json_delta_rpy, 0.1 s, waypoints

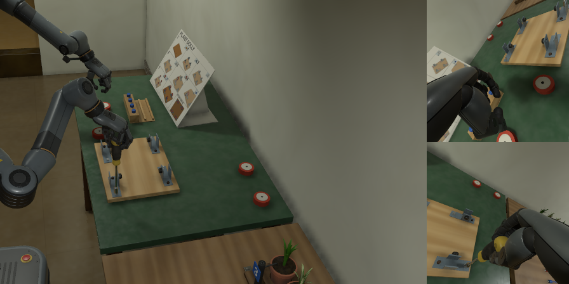R 534 -130 1038, -1 1 -100, 97 -24 -1, 23, tips 13 29 125, 25 67 126, 6 70 123, -14 43 56. L 494 373 945, 1 1 -100, -86 50 0, 8, tips 17 -29 107, 25 -64 109, 6 -44 75, -13 -40 67. Base. Camera 484 -1478 2022, 22 78 -58, 97 -20 9

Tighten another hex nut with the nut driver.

{"right": {"position": {"x": -0.4, "y": -0.1, "z": 1.8}, "rotation": {"roll": -0.4, "pitch": -0.3, "yaw": -4.1}, "grip": 0.10, "thumb": {"thumb_x": 10.6, "thumb_y": 42.4, "thumb_z": -18.7}, "index": {"index_x": -2.0, "index_y": -23.6, "index_z": -8.8}, "middle": {"middle_x": 0.0, "middle_y": -15.7, "middle_z": -4.9}, "ring": {"ring_x": 0.1, "ring_y": 0.0, "ring_z": -0.1}}, "left": {"position": {"x": 0.6, "y": -0.2, "z": 0.4}, "rotation": {"roll": -0.2, "pitch": -0.1, "yaw": 0.8}, "grip": 0.09, "thumb": {"thumb_x": 0.5, "thumb_y": 0.8, "thumb_z": 0.1}, "index": {"index_x": 0.2, "index_y": 0.0, "index_z": 0.0}, "middle": {"middle_x": 0.0, "middle_y": 0.0, "middle_z": -1.0}, "ring": {"ring_x": 0.0, "ring_y": 0.0, "ring_z": 0.1}}}
